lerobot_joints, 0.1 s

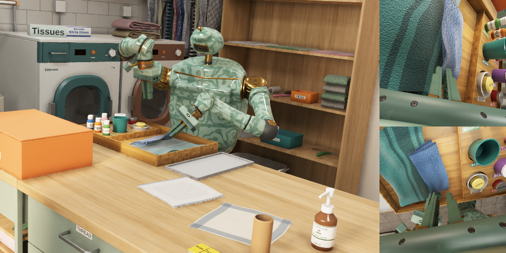R joints 134 20 -109 66 -94 123 -154, 561 -130 208, -15 8 -98, -42 -91 -1, 16. L joints 73 26 -63 118 79 -84 92, 499 -37 45, 35 -62 -70, -34 -78 52, 6. Torso joints 227. Base. Camera 2406 607 545, -93 -28 -22, -30 95 8
{"right_j1.pos": 134.0, "right_j2.pos": 19.9, "right_j3.pos": -108.6, "right_j4.pos": 66.1, "right_j5.pos": -93.7, "right_j6.pos": 122.5, "right_j7.pos": -153.6, "right_grip.pos": 14, "left_j1.pos": 72.7, "left_j2.pos": 25.8, "left_j3.pos": -62.7, "left_j4.pos": 118.3, "left_j5.pos": 78.6, "left_j6.pos": -83.5, "left_j7.pos": 92.2, "left_grip.pos": 5, "t1.pos": 226.7, "forward.pos": 0.0, "left.pos": 0.0, "turn_left.pos": 0.0}

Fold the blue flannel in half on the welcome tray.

{"right_j1.pos": 134.0, "right_j2.pos": 19.9, "right_j3.pos": -108.6, "right_j4.pos": 66.1, "right_j5.pos": -93.7, "right_j6.pos": 122.5, "right_j7.pos": -153.6, "right_grip.pos": 14, "left_j1.pos": 73.0, "left_j2.pos": 25.9, "left_j3.pos": -62.8, "left_j4.pos": 118.0, "left_j5.pos": 79.9, "left_j6.pos": -83.8, "left_j7.pos": 91.9, "left_grip.pos": 6, "t1.pos": 226.6, "forward.pos": -0.1, "left.pos": 0.0, "turn_left.pos": 0.0}
